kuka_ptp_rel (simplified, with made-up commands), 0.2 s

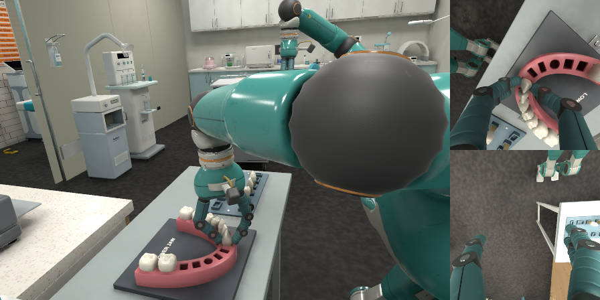R joints 154 100 -88 112 -56 113 140, 371 -327 253, 0 0 -100, 0 100 0, 126, tips 0 -75 146, 12 74 147, -12 74 147. L joints 136 90 -103 121 -70 81 87, 424 266 57, -5 -1 -100, 84 54 -5, 21, tips 0 16 145, 12 -13 147, -12 -31 147. Torso joints 378. Base. Camera 272 701 391, 30 -89 -34, -95 -30 -6

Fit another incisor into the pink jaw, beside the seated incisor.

L: PTP_REL {A1 -0.06, A2 -0.01, A3 -0.03, A4 -0.02, A5 -0.05, A6 -0.06, A7 -0.03}
L: GRIP(6.3)
L: SET_thumb({thumb_x 0.0, thumb_y 1.9, thumb_z 1.0})
